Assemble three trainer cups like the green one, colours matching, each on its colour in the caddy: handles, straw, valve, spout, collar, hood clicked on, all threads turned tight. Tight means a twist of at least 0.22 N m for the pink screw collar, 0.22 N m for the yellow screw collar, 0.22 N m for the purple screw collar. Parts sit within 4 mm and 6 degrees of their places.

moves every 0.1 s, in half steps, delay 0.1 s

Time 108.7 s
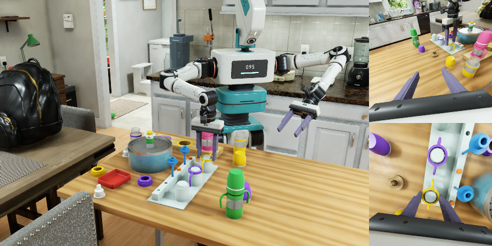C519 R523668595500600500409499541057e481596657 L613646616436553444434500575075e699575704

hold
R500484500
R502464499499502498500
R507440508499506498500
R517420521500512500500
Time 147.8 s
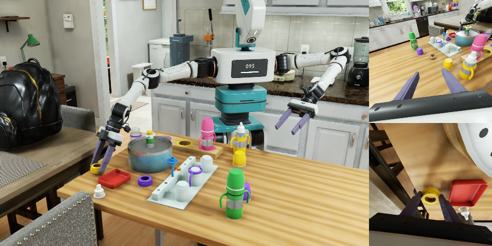C519 R406673590464586464571500429059e455596682 L607643621432548445438500578075e700576705

R546398512501476497500 L419510576490512513500
R565400517500470500500 L417528579491512515500
R580410522500468500500 L420548575491512515500
R590420526502468499500 L426564569492512512500
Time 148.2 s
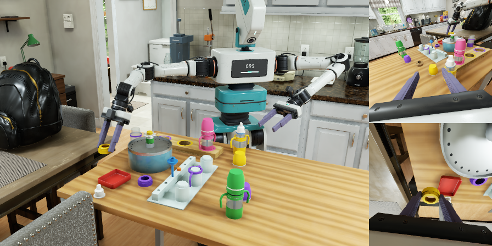C519 R416654593471586458582500443059e450593693 L591647636424538448444500583075e701584704

R602432528502468499500 L439580557494510511500
R607442530502468499500 L453590545494508511500
R612450532501466497500 L470586532497508508500
R617456533501466497500 L484576519498506505500
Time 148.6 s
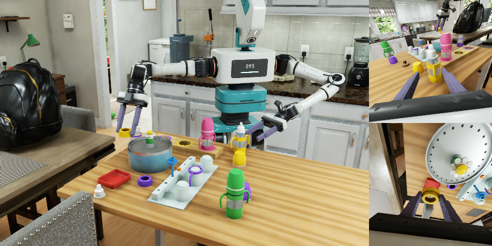C519 R442638601483586452595500468059e446593706 L578667648417529452450500587075e698616705

R617464534502468499500 L495554509
R620468536502468499500 L502534504
R620474536501466497500 L500516500
R623478537501466497500
